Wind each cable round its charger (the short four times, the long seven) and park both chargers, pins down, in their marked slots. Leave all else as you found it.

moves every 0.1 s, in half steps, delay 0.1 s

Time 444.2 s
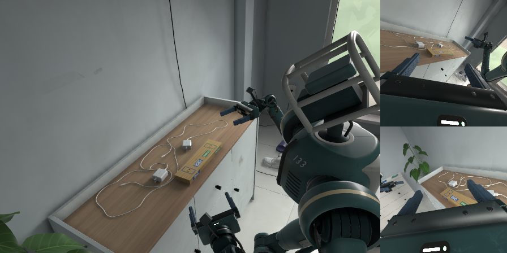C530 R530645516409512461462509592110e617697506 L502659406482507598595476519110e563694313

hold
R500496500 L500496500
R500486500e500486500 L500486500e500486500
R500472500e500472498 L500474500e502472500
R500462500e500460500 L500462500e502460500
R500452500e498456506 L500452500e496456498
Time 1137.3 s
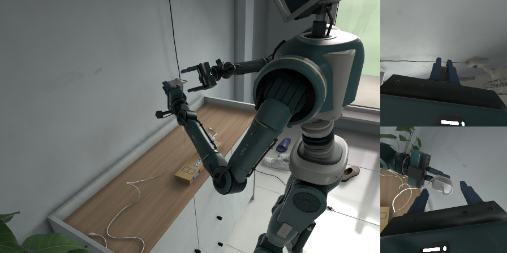C530 R487602529411499455477415547078e606606579 L466605525459471586513404474014e520642412

R500500500603502552500e503526488
R500502500601502550500
R500498500588502541500
R500500500570506530500e500492504
R500498502559508525500
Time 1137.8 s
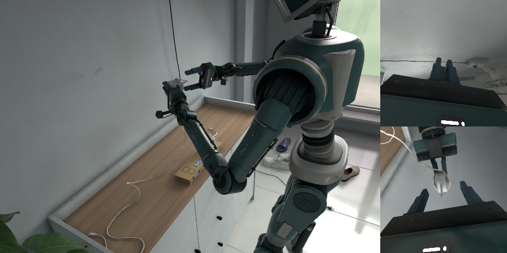C530 R486602529409501458520413456078e607609578 L466605525459471586513404474014e520642412

R500500500557506523500
R500500500572504530500
R500500502590500539484
R500500500603496546500
R500500500603492550500
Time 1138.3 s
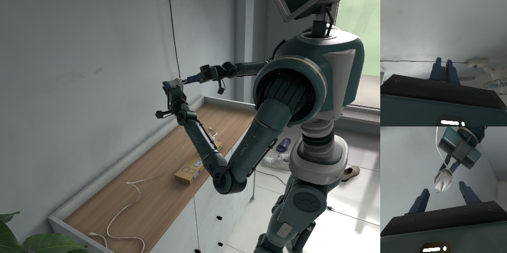C530 R487602529408502461536465413069e607610577 L466605525459471586513404474014e520642412

R502502500584490541500
R502502500560492531500
R500500500533496516500
hold
R500500500
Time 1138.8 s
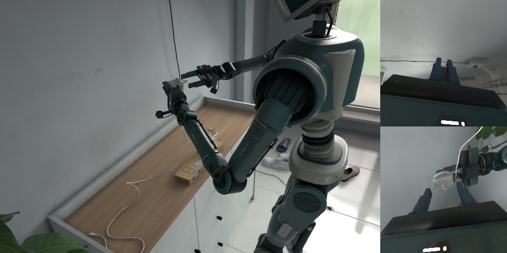C530 R487602529410500456542530414062e606600581 L466605525459471586513404474014e520642412

hold
R500500500500500500494
L504498500
L508494502
L508492504
L508494504
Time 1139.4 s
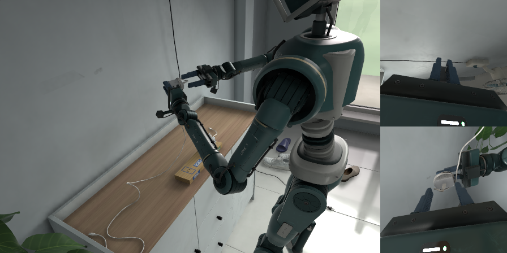C530 R487602529410500456542530414056e606600581 L467605525459471586513404474014e520642412

L510494503
L510494503
L510496503
L510498505
L510500505
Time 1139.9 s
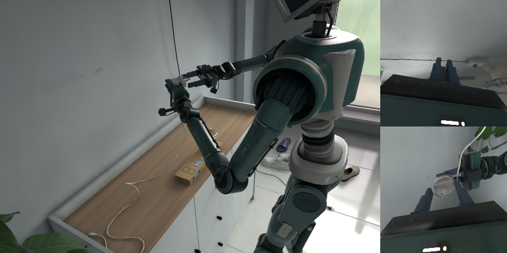C530 R487602529410500456542530414056e606600581 L469603526459471586513404474014e521643413

L510500505
L510500505
L510500505
L510500505
hold
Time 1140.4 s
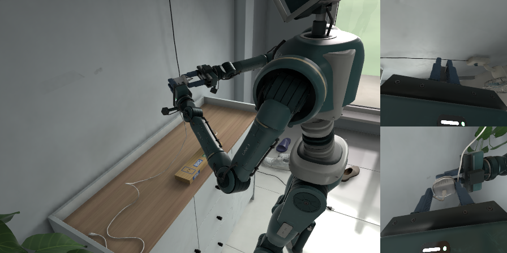C530 R487602529410500456542530414056e606600581 L473603527459471586513404474014e524644415

hold
R500500500500500500460 L500498500
R502500500500500500460
R502500500500500500460
R500500500500500500460
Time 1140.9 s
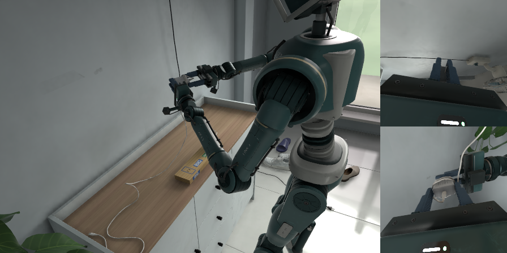C530 R487602529410500456542529414053e606600581 L473603528459471586513404474014e524644415

R500500500500500500460
R500500500500500500460
hold
hold
hold
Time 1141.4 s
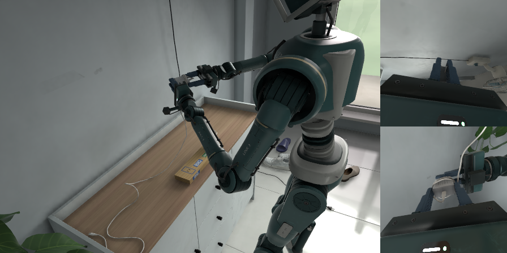C530 R487602529410500457541530414052e606601581 L473603528459471586513404474014e524644415

hold
hold
hold
hold
hold
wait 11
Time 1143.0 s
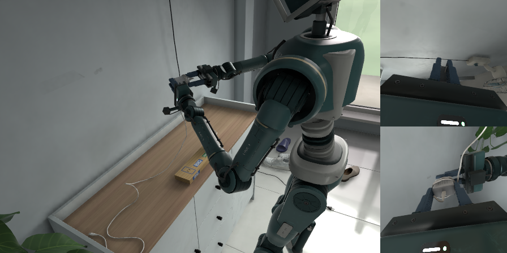C530 R487602529410500457541530414051e606601581 L473603528459471586513404474014e524644415

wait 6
R500500498
hold
hold
L502500500500500500513
hold
hold
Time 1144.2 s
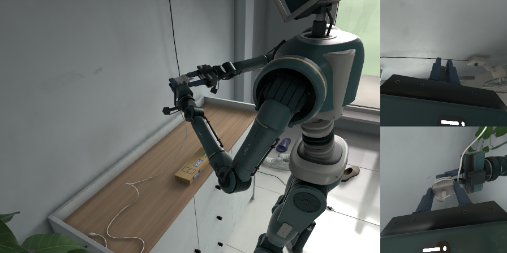C530 R487602529410500456542529414050e606600581 L473603528459471586512404474023e525644415

hold
R500500500 L502502494500500500533
L513510475
L525518450498500504500
L538528426493498512500
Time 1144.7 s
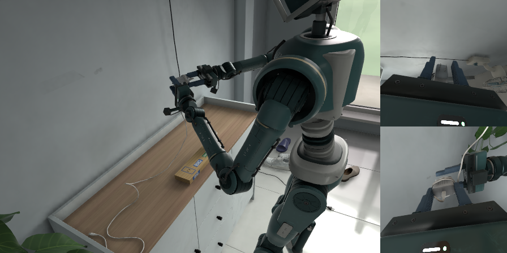C530 R487602529410500456542529414050e606600581 L474604526459471586512404474044e526645413

L545534419482494527500
L543534447465490554500
R500500500 L535532480450486577500
L526532499445484585500
L522530501445484585500e452468465
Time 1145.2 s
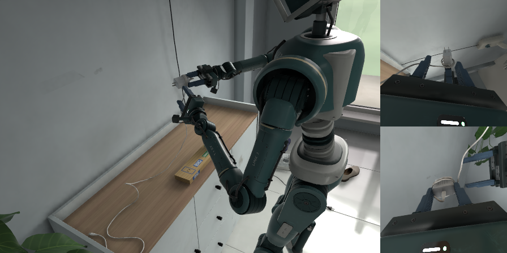C530 R487602529410500456542530414050e606600581 L485612510462478590549413499060e529643392

L522528501445486585500e446462471
L522528499445486583500
L518526499450486577500
L514522499458488565500
L510516499469490548500
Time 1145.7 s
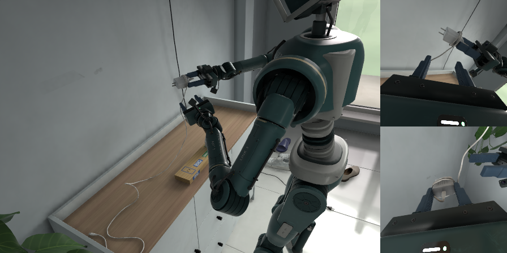C530 R487602529410500456542530414050e606600581 L490620510461495592591483538060e515633385

L508510498480494533500
L504506500489498517500
hold
L500500500
hold
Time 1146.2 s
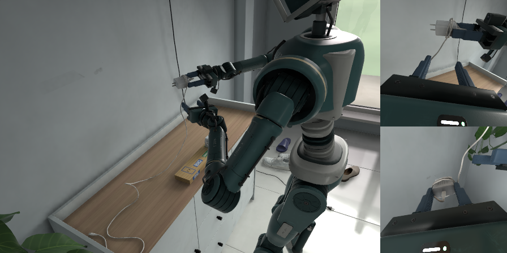C530 R487602529410500456542530414050e606601581 L492623509457500590589515543060e511629385

L496500500498500502486
L480500505491500519500
L463500514484500537500
L446500535479500545500
L437500552478500541500
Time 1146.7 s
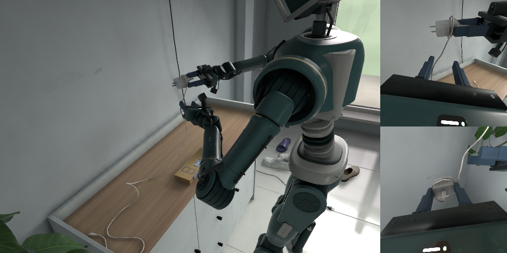C530 R487602529410500456542530414050e606601581 L486623512457500590585534541046e507627386

L447498563487500525500
L463500562
L477500551
L488500535500500498462
L499502520
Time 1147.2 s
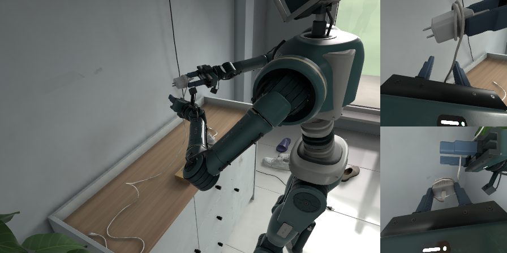C530 R487602529410500456542529414050e606601581 L474623527457500590578550537042e498624402

L511500509
L516500507
L518500507
L518500507
R500500500494500496500 L514500507
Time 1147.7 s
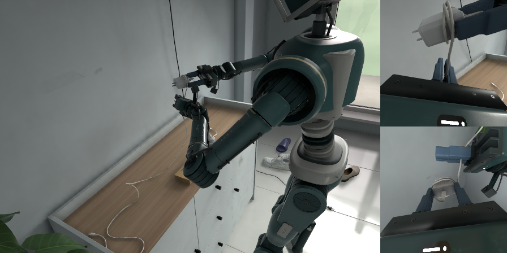C530 R487602529410500456542530414050e606600581 L478623530457501590578550537006e499624404

R500500500471498488500 L508500506
R500500500446498475500 L502500504
R500498500422498462500 L498500504
R500498500405500453500 L494500508
R500500500399500448500 L495500510
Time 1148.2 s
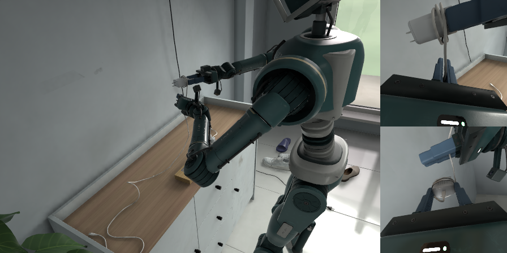C530 R487602529411499455544478413050e605599582 L479623531457501590578550537006e499625406

R500500498399500450500 L495500510
R500498500401500450500 L497500510
R502500498399500450500 L496500508
R500498500401500450500
R500500500405500453500
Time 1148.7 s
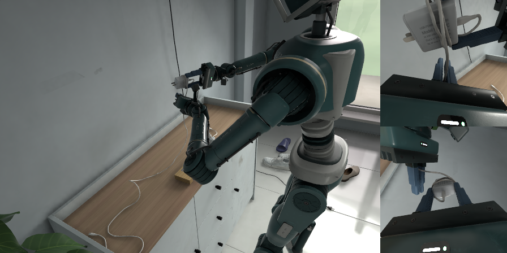C530 R487602529410500456512404476050e605596583 L478623534457501590578550537006e499625409

R500498502424504462500e496488502
R500500500444506471500
R500500500455506477500e494470506
R500500500455508477500
R500498500438506469500
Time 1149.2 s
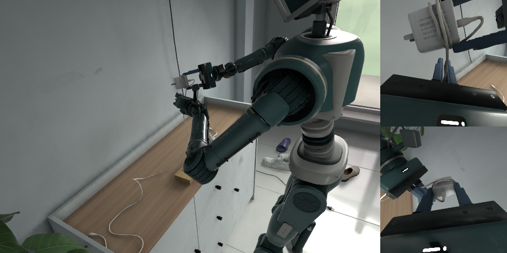C530 R487602529409501459483408536050e603590584 L478623534457501590578550537006e499625409

R500500500416504461500
R500500500399504456500
R500498500397504456500
R500498498397498458500 L498500500
R500498498395494456500
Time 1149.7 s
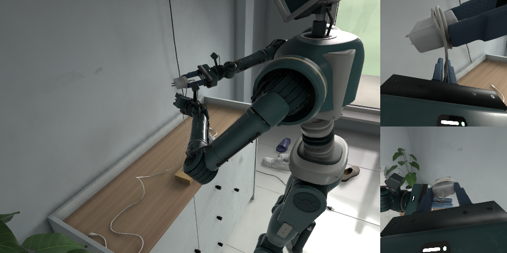C530 R487602529408502461461477589050e604593583 L478623534457501590578550537006e499625409

R500500500395494456500
R500498500397496456500
R500500500399498452500
R500498500401498450500
R500498500399500450500
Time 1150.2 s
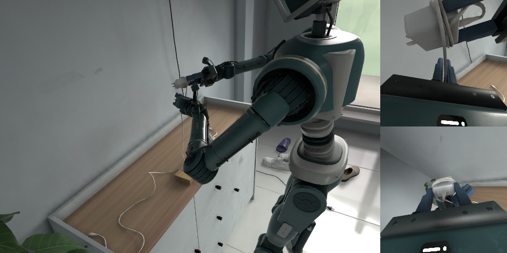C530 R487602529410500455470575559050e606601581 L477623534457501590578550537006e499625409

R502500500401500450500
R502500500399500450500 L500500500502500498500
R500498500399500450500 L500500500504500496500
R500500500399500450500 L500500500504500494500
R500500500401500450500 L500500500504500494500
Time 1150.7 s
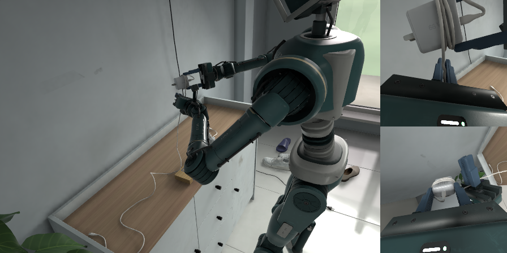C530 R487602529410499455519590461050e606600581 L477623534457500590580547538006e499626409

R500500500399500448500 L500500500504500494500
R500500500401500450500 L500500500502500494500
R500500500401500450500 L500500500502500494500
R500498500399500450500
R500498500399500450500
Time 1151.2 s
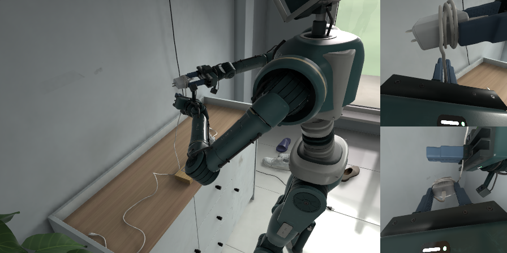C530 R487602529410500456544505411050e605599582 L477623534457500590582542539006e500626409

R500500500399500450500
R500500500399500450500
R500500500401500450500
R500500500399500450500 L500498498
R500498498397500450500
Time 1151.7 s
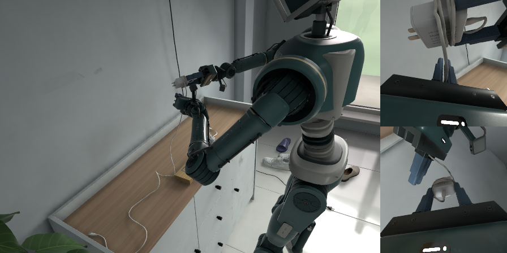C530 R487602529410500456524415453050e605596583 L477623534457500590582542539006e500626409

R500498498399500450500e492472506 L498500498
R500500500401502450500 L496500498
R500500500413504455500e500488504 L494500498
R502500500430506464500 L496500498
R500498502442510471500e490460507 L498500498
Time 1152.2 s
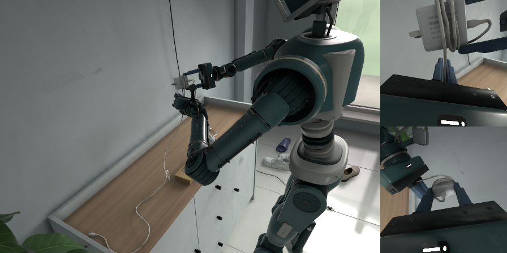C530 R487602529410500457486405529050e604592583 L476623533457500590582542539006e500626408

R500500500436508468500 L498500498
R500500500420502462500 L496500498
R500500500412498463500 L496502498
R500498502426496470500
R500498500451494481500 L500500500500500500524
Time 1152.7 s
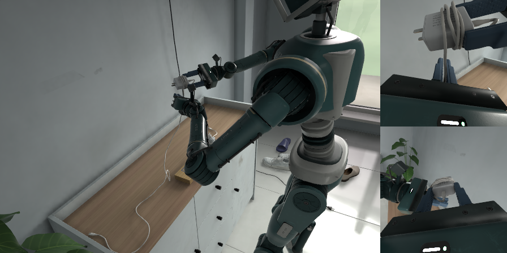C530 R487602529409501459463455581050e604594583 L476623533457500590582542539006e499625408

R500498498475496491500
hold
hold
hold
hold
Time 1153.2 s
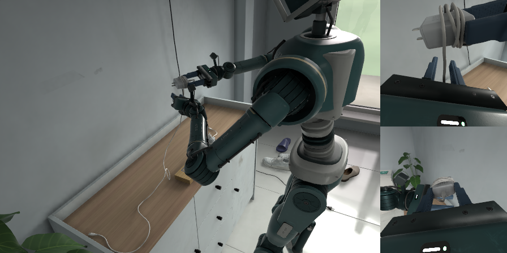C530 R487602529410500456458471586050e606601581 L476623533457500590582542539030e499625408

L504500492502500498514
L514498469507500488500e514514471
L525496444513500475500e525518446
L535494418518500463500e536518422
L541490408523502453500e547516409
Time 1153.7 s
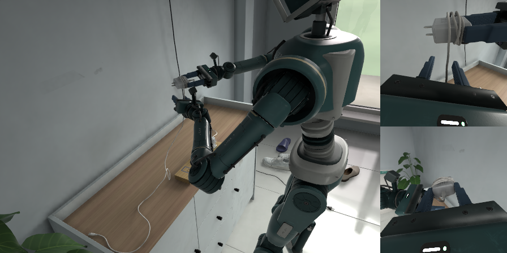C530 R487602529410500456458471586050e606601581 L480622524457500590587528541044e502628402

L536488420535506438500
L523484441544510425500
L506482470552514421500
L494480492555514417500
L488478501557514417500
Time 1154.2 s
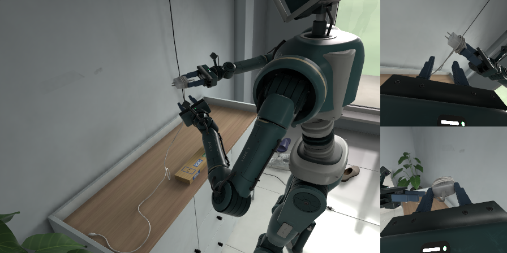C530 R487602529410500456458470586050e606601581 L486618508462492592584455531044e517634384

L488478501557516417500
L488480499557516417500
L484478503552514423500
L479478517543510437500
L478478529532508456500
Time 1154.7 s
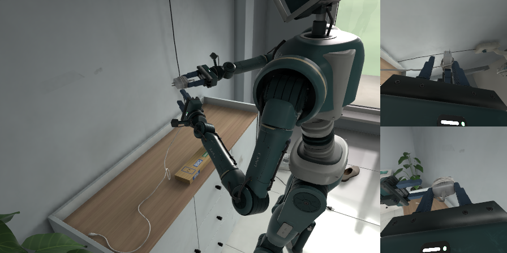C530 R487602529410500456458470586050e606601581 L482612510461474588527405484044e532644393

L480484533517504477500
L484488529
L491494519
L498498506
hold
